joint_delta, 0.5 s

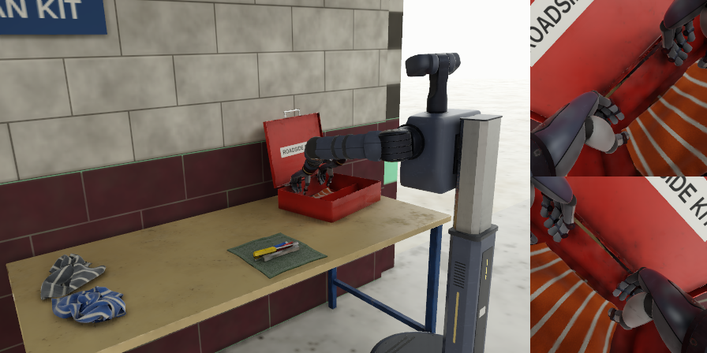R joints 64 24 -67 59 49 -46 22, 741 -152 73, 10 3 -99, 96 26 11, 23, tips 15 28 125, 21 66 125, 4 66 125, -13 66 121, -28 68 109. L joints 83 10 -110 58 53 -43 67, 725 30 75, 10 -1 -99, -99 11 -10, 23, tips 15 -28 124, 21 -66 125, 4 -66 125, -12 -66 121, -27 -68 110. Torso joints 731. Base. Camera -755 1467 697, 75 -61 -25, -64 -77 -4

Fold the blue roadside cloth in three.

R525570517643504407547518t500491500i500509501m500509500r500509500l500509500 L576559510644512425533518t499509500i500491500m500491500r500491500l500491500 T501 B500500500
